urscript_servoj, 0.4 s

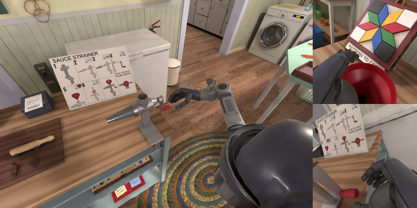R joints 73 45 -47 59 99 -83 -12, 494 -377 81, 3 88 -47, 100 -4 0, 44, tips 15 17 124, 21 76 125, 4 76 125, -12 77 122, -28 79 109. L joints 29 49 4 55 14 -49 40, 704 487 99, 64 -36 -68, -50 -87 0, 96, tips 15 33 109, 21 -127 109, 4 -128 110, -12 -128 107, -30 -123 86. Torso joints 551. Base. Camera 95 -33 596, 61 -36 -71, -51 -86 0
servoj([1.2768, 0.7843, -0.8238, 1.0232, 1.7274, -1.4565, -0.2093]) # right
rq_move(138) # right
set_thumb([0.015, 0.017, 0.124]) # right
set_index([0.021, 0.076, 0.125]) # right
set_middle([0.004, 0.076, 0.125]) # right
set_ring([-0.012, 0.077, 0.122]) # right
set_little([-0.028, 0.079, 0.109]) # right
servoj([0.4980, 0.8525, 0.0664, 0.9583, 0.2469, -0.8535, 0.7037]) # left
rq_move(0) # left
set_thumb([0.015, 0.033, 0.109]) # left
set_index([0.021, -0.127, 0.109]) # left
set_middle([0.004, -0.128, 0.110]) # left
set_ring([-0.012, -0.128, 0.107]) # left
set_little([-0.030, -0.123, 0.086]) # left
set_torso([0.551])
set_base([0.000, 0.000, 0.0000])

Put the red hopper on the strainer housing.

servoj([1.2756, 0.7846, -0.8240, 1.0228, 1.7272, -1.4555, -0.2089]) # right
rq_move(137) # right
set_index([0.021, 0.077, 0.125]) # right
set_middle([0.004, 0.077, 0.125]) # right
servoj([0.4971, 0.8527, 0.0669, 0.9458, 0.2467, -0.8415, 0.7020]) # left
set_thumb([0.016, 0.029, 0.114]) # left
set_index([0.021, -0.109, 0.123]) # left
set_middle([0.004, -0.110, 0.124]) # left
set_ring([-0.012, -0.112, 0.119]) # left
set_little([-0.028, -0.107, 0.100]) # left
